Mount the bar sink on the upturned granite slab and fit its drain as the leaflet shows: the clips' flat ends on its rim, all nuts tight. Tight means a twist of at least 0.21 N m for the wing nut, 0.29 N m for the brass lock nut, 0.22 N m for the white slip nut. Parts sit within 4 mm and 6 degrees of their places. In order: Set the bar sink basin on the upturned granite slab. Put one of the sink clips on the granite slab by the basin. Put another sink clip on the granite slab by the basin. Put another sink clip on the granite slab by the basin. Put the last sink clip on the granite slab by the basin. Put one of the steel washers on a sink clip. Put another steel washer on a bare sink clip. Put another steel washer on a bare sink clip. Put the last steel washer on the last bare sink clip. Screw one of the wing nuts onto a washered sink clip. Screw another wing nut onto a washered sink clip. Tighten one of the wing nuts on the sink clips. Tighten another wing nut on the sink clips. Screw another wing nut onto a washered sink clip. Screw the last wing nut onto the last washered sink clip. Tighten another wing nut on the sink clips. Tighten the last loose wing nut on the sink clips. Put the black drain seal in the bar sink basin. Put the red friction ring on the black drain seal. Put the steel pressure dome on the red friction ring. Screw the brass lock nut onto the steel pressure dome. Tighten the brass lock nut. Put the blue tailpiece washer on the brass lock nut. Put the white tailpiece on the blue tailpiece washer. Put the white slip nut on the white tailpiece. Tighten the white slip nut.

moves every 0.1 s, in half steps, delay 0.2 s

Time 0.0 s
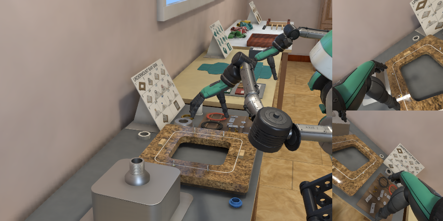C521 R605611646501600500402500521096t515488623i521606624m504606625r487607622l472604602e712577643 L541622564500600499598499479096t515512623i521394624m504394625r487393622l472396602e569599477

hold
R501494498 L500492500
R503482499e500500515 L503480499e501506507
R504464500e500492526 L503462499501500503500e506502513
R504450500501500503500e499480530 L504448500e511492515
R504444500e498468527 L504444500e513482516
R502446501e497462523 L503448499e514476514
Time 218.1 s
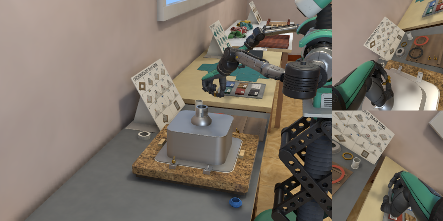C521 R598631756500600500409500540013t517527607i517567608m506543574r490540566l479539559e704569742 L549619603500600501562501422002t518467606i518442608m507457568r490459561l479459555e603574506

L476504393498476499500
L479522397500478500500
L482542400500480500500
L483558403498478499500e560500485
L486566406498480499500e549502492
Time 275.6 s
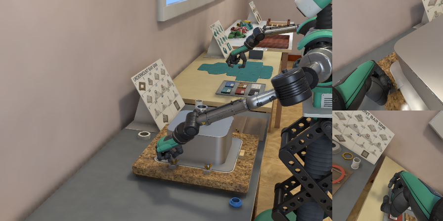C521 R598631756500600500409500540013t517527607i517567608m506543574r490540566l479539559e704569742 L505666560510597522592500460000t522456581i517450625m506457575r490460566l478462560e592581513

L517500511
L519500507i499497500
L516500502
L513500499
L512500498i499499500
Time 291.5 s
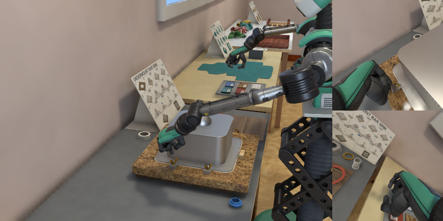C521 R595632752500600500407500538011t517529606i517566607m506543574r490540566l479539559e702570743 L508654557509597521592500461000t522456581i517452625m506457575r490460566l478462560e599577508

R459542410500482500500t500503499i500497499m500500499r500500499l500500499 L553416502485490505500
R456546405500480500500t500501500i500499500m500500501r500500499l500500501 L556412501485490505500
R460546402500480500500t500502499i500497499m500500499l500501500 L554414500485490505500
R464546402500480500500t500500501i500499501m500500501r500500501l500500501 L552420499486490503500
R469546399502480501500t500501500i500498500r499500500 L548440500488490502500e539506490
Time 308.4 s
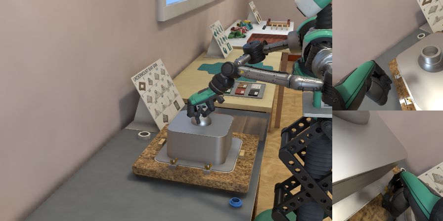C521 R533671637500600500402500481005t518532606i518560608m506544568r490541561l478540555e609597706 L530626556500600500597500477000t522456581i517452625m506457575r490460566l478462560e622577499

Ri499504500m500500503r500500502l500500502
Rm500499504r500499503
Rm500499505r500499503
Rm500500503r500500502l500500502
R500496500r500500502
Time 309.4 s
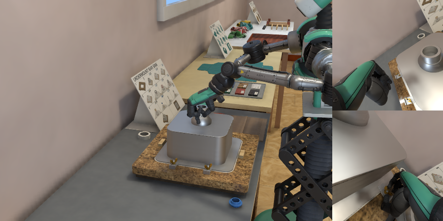C521 R533669637500600500402500481010t518529606i517565608m506543574r490540566l479540559e609596706 L530626556500600500597500477000t522456581i517452625m506457575r490460566l478462560e622577499

R503456503e497472512
R503456508
R503468508
R503488503501500498500
R500498500
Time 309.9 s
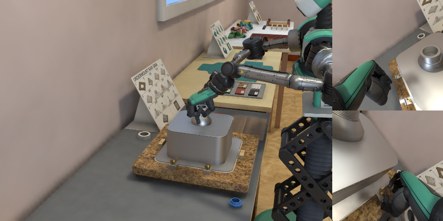C521 R534660638499600500402499481010t518529606i517565608m506543574r490540566l479539559e609591709 L530626556500600500597500477000t522456581i517452625m506457575r490460566l478462560e622577499

hold
hold
R522502511
R544508524500504500500
R568516540500506500500
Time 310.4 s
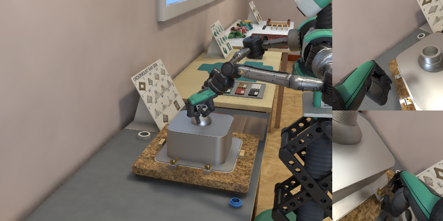C521 R534659638500600501402500481010t518529606i517565608m506543574r490540566l479539559e609590710 L530626556500600500597500477000t522456581i517452625m506457575r490460566l478462560e622577499

R584522549500508500500
R595530553500508500500e555510567
R599536555500508500500e560510565
R601540556500508500500e566514561
R599540555501510498500e570516556
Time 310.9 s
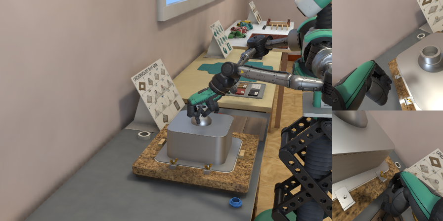C521 R553664649499600500401499487010t518529606i517565608m506543574r490540566l479539559e621593725 L530626556500600500597500477000t522456581i517452625m506457575r490460566l478462560e622577499

R589536551499508497500e566514546
R575534543499506497500e559512537
R555530531500504500500e544510524
R536524519500504500500
R518514509
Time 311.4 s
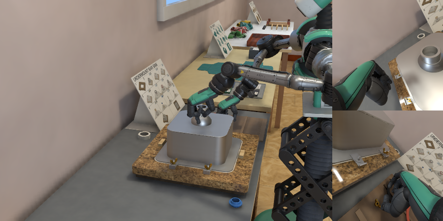C521 R575673661500600499400500493010t518529606i517565608m506543574r490540566l479539559e636596736 L530626556500600500597500477000t522456581i517452625m506457575r490460566l478462560e622577499

hold
hold
R500500500
hold
R501504498
R500512496501504498500
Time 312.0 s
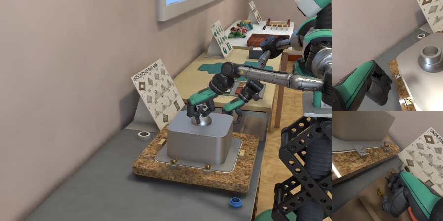C521 R578676663500600499400500495010t518529606i517565608m506543574r490540566l479539559e638597737 L530626556500600500597500477000t522456581i517452625m506457575r490460566l478462560e622577499

R499518493503506499500
R499520491503508499500
R500524494
R501534496
R501536498
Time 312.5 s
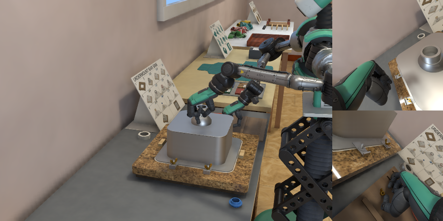C521 R578680661501600501400501499010t518529606i517565608m506543574r490540566l479539559e636601734 L530626556500600500597500477000t522456581i517452625m506457575r490460566l478462560e622577499

R502530501
R500516500
hold
hold
hold
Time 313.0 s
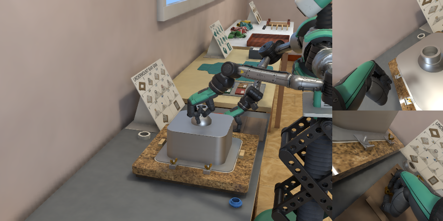C521 R578686661500600501400500499010t518529606i518565607m506543574r490540566l479539559e636603733 L530626556500600500597500477000t522456581i517452625m506457575r490460566l478462560e622577499

R500502500t500502500i500498501
Rt500505500i500496501
hold
Ri501496500
R504502500t500502500i501496500
Ri501496500
Rt500498500i499500500
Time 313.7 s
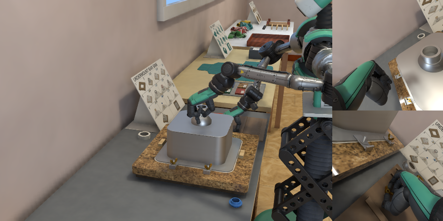C521 R577686661500600501400500499003t518534606i518561607m506543574r490540566l479539559e636603733 L530626556500600500597500477000t522456581i517452625m506457575r490460566l478462560e622577499

Rt500500499i499499499m500500499r500500499l500500499
Rm500500497r500500497l500500498
R502498501i500498500l500500497
R502494501m500500497r500500497e495492502
R500488500t500501500m500500497r500501498l500501498
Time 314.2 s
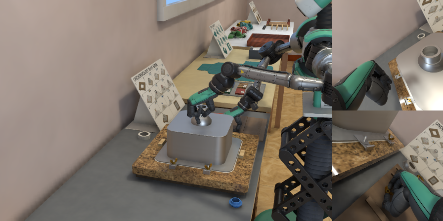C521 R578686661500600501400500499003t517534606i518560607m506543572r490540564l479539558e636603733 L530626556500600500597500477000t522456581i517452625m506457575r490460566l478462560e622577499

R498480499i500498500
R498472499i500498499r500501499
R500466500t500502499
R502464501i500498499
R499466502
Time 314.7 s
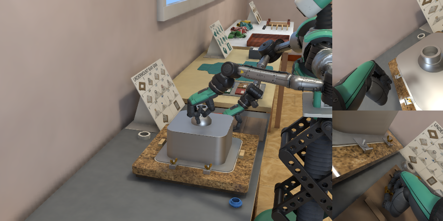C521 R578681661500600501400500499003t517533606i518559607m506543569r490541561l478540555e636601734 L530626556500600500597500477000t522456581i517452625m506457575r490460566l478462560e622577499

R500478500m500500499
hold
hold
R500498500
hold
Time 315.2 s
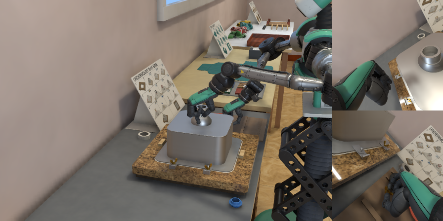C521 R578676661500600501400500499002t517534606i518559607m507543568r490541561l478540555e636599735 L530626556500600500597500477000t522456581i517452625m506457575r490460566l478462560e622577499

R496494490
R488484471500496500500e476496486
R479472446500492500500e457494474
R471460428499488502500e444494462
R466456413500486500500e436496450
R461454404500484500500e433494441
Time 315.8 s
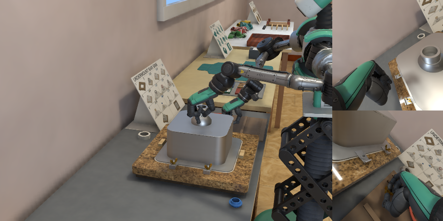C521 R575672654500600501400500495002t517534606i518559607m507543568r490541561l478540555e629598730 L530625556500600500597500477000t522456581i517452625m506457575r490460566l478462560e622577499

R464462408498486499500e440494439
R469478423497488501500e453498446
R477494444499490502500
R485504462
R490506477499496502500
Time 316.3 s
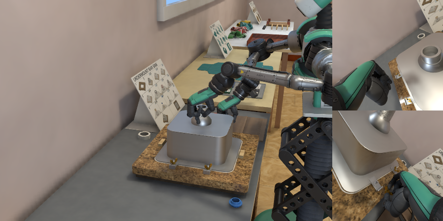C521 R566664633500600500401500484002t517534606i518559607m507543568r490541561l478540555e616598717 L530626556500600500597500477000t522456581i517452625m506457575r490460566l478462560e622577499

hold
hold
R502500501
hold
hold
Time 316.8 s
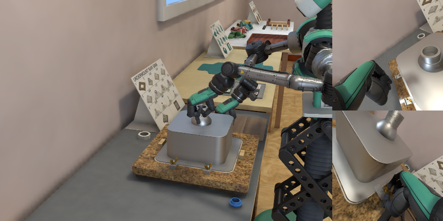C521 R565665629499600500402499481002t517534606i518559607m507543568r490541561l478540555e614599714 L530626556500600500597500477000t522456581i517452625m506457575r490460566l478462560e622577499

hold
R499502497
R499504493499500497500
R497506490
R497504490
R498504495
R501504498
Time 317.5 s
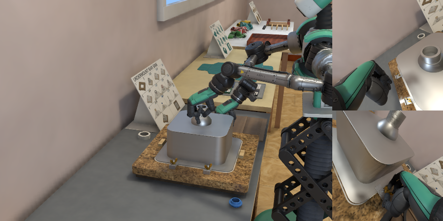C521 R564666627501600499402500481002t517534606i518559607m507543568r490541561l478540555e614599713 L530626556500600500597500477000t522456581i517452625m506457575r490460566l478462560e622577499

R500504500
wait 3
R502500501
R502502501
R502506501502500501500
R500508500
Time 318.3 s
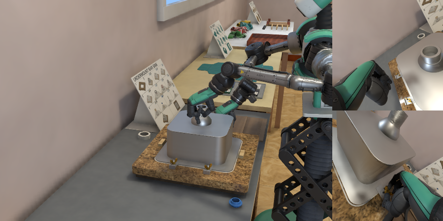C521 R564667627500600499402500481002t517534606i518559607m507543568r490541561l478540555e614600712 L530626556500600500597500477000t522456581i517452625m506457575r490460566l478462560e622577499

R501508498
R500506500
hold
R502504501
hold
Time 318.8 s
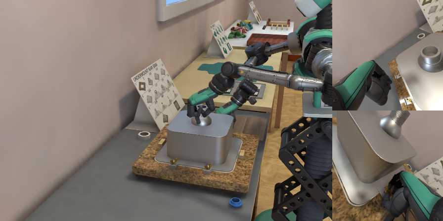C521 R564668627500600500402500481002t517534606i518559607m507543568r490541561l478540555e614601712 L530626556500600500597500477000t522456581i517452625m506457575r490460566l478462560e622577499

hold
hold
R500502500
R500506500
R502510501
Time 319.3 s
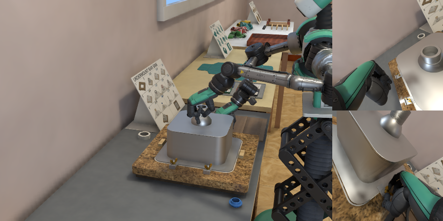C521 R564669627500600500402500481002t517534606i518559607m507543568r490541561l478540555e614601712 L530626556500600500597500477000t522456581i517452625m506457575r490460566l478462560e622577499

R502508501t500501500
Rt500501500i500499500
R500502500t500499500i500501500
Rt500498500
Rt500497500i500502499
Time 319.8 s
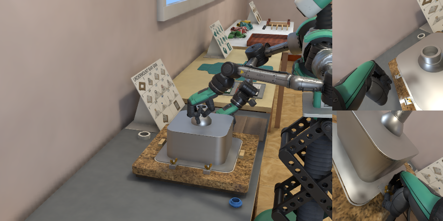C521 R564671627500600500402500481003t517534606i518560608m507543568r490541561l478540555e614602711 L530626556500600500597500477000t522456581i517452625m506457575r490460566l478462560e622577499

Rt500497500i500502500
Rt500497500i499504500
Rm500500501r500500501l500500501
Rm500500503r500500502l500500502
Ri500501500m500500505
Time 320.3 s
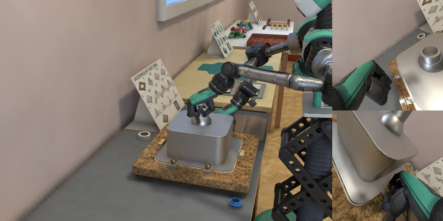C521 R564671627500600500402500481009t517530606i518564608m506543568r490541561l478540556e614602711 L530626556500600500597500477000t522456581i517452625m506457575r490460566l478462560e622577499

Rr500500502l500500502
R500496500m500500503r500500502
R500492500t500499501
R500486500r500500502l500499501
R502482501r500499501
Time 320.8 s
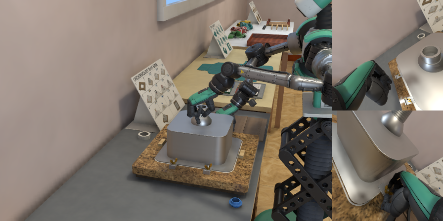C521 R564670627500600500402500481010t517529606i518565608m507543574r490541565l478540558e614602712 L530626556500600500597500477000t522456581i517452625m506457575r490460566l478462560e622577499

R502474501e496482505
R501466503l501499501
R504460512
R508460527
R516468545
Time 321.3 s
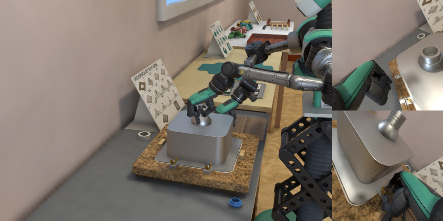C521 R565663628500600500402500481011t517529607i518565608m507543574r491540566l479539560e614598713 L530626556500600500597500477000t522456581i517452625m506457575r490460566l478462560e622577499

R520476558
R519486555e532480549
R513492544
R508498523
R503498510
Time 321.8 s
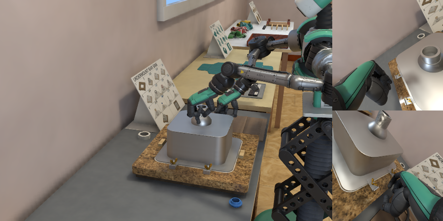C521 R569658640500600500402500481011t517529607i518565608m507543574r491540566l479539560e620593725 L530626556500600500597500477000t522456581i517452625m506457575r490460566l478462560e622577499

hold
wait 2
Rt504502501i499503502m500500502
Rt525514502i498522509m499500514r500499504l500500501
Rt542532495i500546508m497528545r498509534l499500514
Rt542548481i506565492m497581544r494550554l492522540
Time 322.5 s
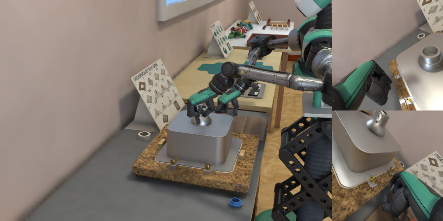C521 R569658641500600500402500481010t520530607i517567609m506543575r491540566l479539560e621593725 L530626556500600500597500477000t522456581i517452625m506457575r490460566l478462560e622577499

Rt521554470i509549485m499601514r493594532l483565536
Rt498545471i508525486m501575485r494593495l482577511
Rt489528480i505509492m501531482l487558485
Rt494510491i501501500m500506495r500515489l496523486
Rt497494505i495479516m499478513r500496504
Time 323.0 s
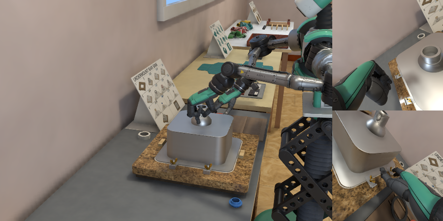C521 R569658641500600500402500481029t565597578i525638603m504644610r483635607l461607598e621593725 L530626556500600500597500477000t522456581i517452625m506457575r490460566l478462560e622577499

Rt493478514i491446527m499431515r502457520l502485510
Rt483464514i493422520m501405481r505414503l511442512
Rt471457502i498433506m503426454r507413464l517423482
Rt473465495i501459496m502468455r505447447l514443460
Rt481478494i500485497m501494479l509479465
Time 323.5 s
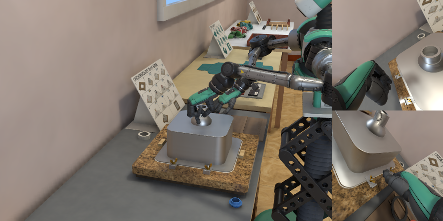C521 R569658641500600500402500481000t547575588i516574629m505559609r486571615l466578603e621593725 L530626556500600500597500477000t522456581i517452625m506457575r490460566l478462560e622577499

Rt490489498i500495499m500499493l503498487
Rt496497498i500501501m500500498r500500496l501500495
R496500494496504499500t498498499i500498500l500500496
R491498485492514499500t499499498
R483496474486526498500t499499498l500500499
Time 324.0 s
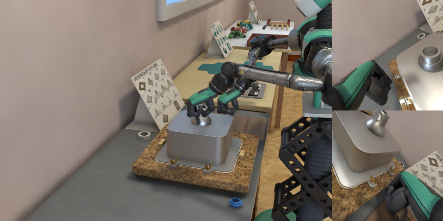C521 R569658641500600500402500481000t523545582i517549625m506543575r490540566l478539562e621593725 L530626556500600500597500477000t522456581i517452625m506457575r490460566l478462560e622577499

R476494464478536500500t499500499
R473498459476540501500
R474502462478540502500e486530466
R479504468481534503500
R484506476486524503500
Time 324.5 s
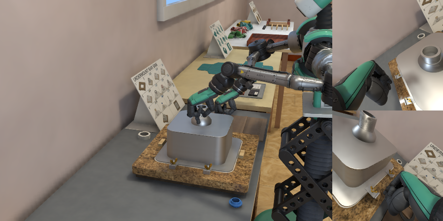C521 R564657633499599485400500507000t521544580i517547624m506544575r490540566l477539560e618600718 L530626556500600500597500477000t522456581i517452625m506457575r490460566l478462560e622577499

R491506485490514503500
hold
hold
hold
R501516498500502500500
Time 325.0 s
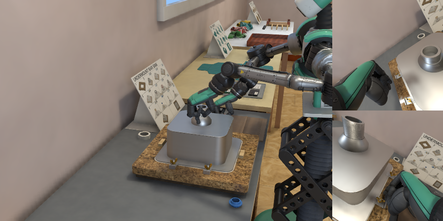C521 R561658628494597476403500523000t521544580i517547624m506544575r490540566l477539560e617603715 L530626556500600500597500477000t522456581i517452625m506457575r490460566l478462560e622577499

R501532496
R504536495
R505526498
R507516505
R508506512
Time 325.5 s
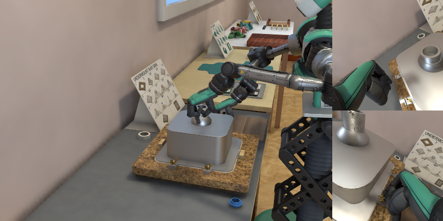C521 R561664627494597476403500523000t521544580i517547624m506544575r490540566l477539560e618607713 L530626556500600500597500477000t522456581i517452625m506457575r490460566l478462560e622577499

R511500515
R514500514e507494514
R516500509e504494510
R516500504
R514500502
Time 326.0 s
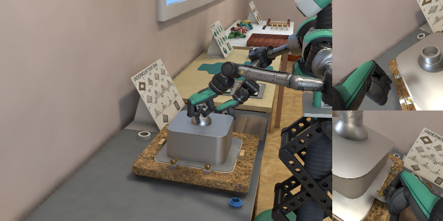C521 R564665630494597476403500523000t521544580i517548625m506544575r490540566l477539560e620606716 L530626556500600500597500477000t522456581i517452625m506457575r490460566l478462560e622577499

R513500499
R510500497
R509500495
R509500495
R509500495
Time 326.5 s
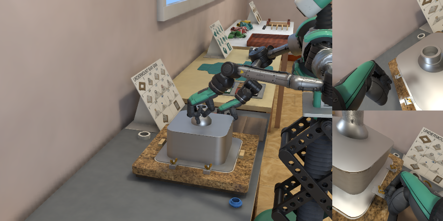C521 R566665630494597476403500524000t521544580i517549625m506544575r490540566l477539560e620607717 L530626556500600500597500477000t522456581i517452625m506457575r490460566l478462560e622577499

R509500495
R507498492i500498499
R507498492
R506500491
R506500491i500501500
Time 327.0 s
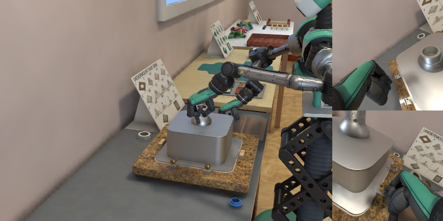C521 R568665629494597476403500524000t521544580i517548624m506544575r490540566l477539560e620607716 L530626556500600500597500477000t522456581i517452625m506457575r490460566l478462560e622577499

R504500491i500501500
R504498491
R504498491
R503498488
R501500487
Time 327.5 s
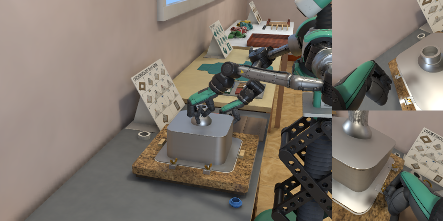C521 R568665628494597476403500524000t521544580i517547624m506544575r490540566l477539560e620608715 L530626556500600500597500477000t522456581i517452625m506457575r490460566l478462560e622577499

R499498487
R497498486
R491498484
R487498484
R484498487
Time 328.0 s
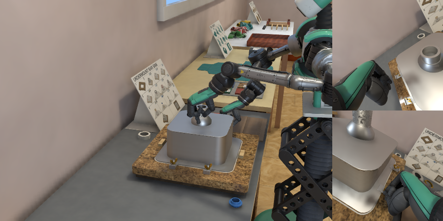C521 R568665625494597476403500524000t521544580i518546624m506544575r490540566l477539560e619608713 L530626556500600500597500477000t522456581i517452625m506457575r490460566l478462560e622577499

R480498492
R479498498
R480498503i499506502e493492497
R479500509i499507502e495490502
R482500512
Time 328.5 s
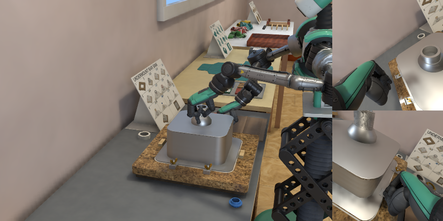C521 R564665623494597476403500523000t521544580i518544623m506544575r490540566l477539560e617608710 L530626556500600500597500477000t522456581i517452625m506457575r490460566l478462560e622577499

R486500518i499505501
R492500520i499505501
R497500525i499506501
R501500524
R506500522i499507502
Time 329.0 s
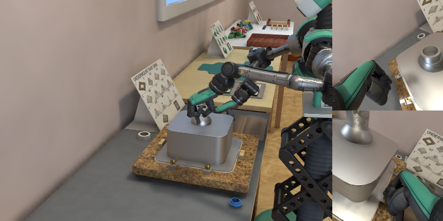C521 R562665626494597476403500523000t521544580i518545623m506544575r490540566l477539560e617607713 L530626556500600500597500477000t522456581i517452625m506457575r490460566l478462560e623577499

R510500519i499507502
R516502515i499507502
R520502510i499506501
R518502503
R513500499
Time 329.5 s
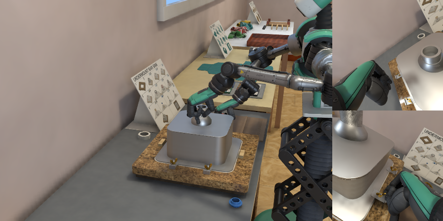C521 R564665630494597476403500523000t521544580i517552626m506544575r490540566l477539560e620607716 L530626556500600500597500477000t522456581i517452625m506457575r490460566l478462560e622577499

R512500498i500501499
R510500497i500500499
R508500497
R509500495i500500499
R509500495
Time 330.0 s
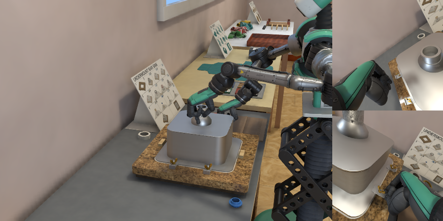C521 R566665630494597476403500523000t521544580i517551625m506544575r490540566l477539560e621607717 L530626556500600500597500477000t522456581i517452625m506457575r490460566l478462560e622577499

R507500494
R507498494
R507498492
R506498491i500500499e493496495
R504500491
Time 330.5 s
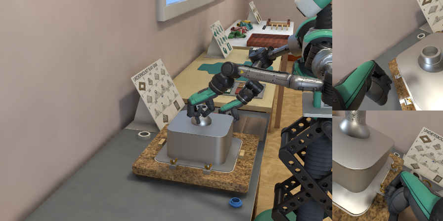C521 R568665629494597476403500524000t521544580i517551625m506544575r490540566l477539560e621608716 L530626556500600500597500477000t522456581i517452625m506457575r490460566l478462560e622577499

R504500491
R504498489
R504498489
R503498488
R499498487i499502500
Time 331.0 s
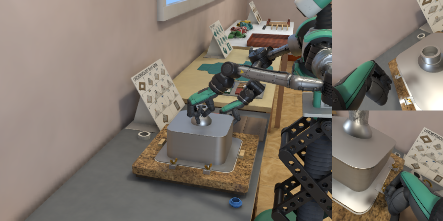C521 R568665627494597476403500524000t521544580i517549625m506544575r490540566l477539560e620608715 L530626556500600500597500477000t522456581i517452625m506457575r490460566l478462560e622577499

R497498486
R493498484i499503500
R488498482i499504501
R483498484i499505501
R481498488i499507502
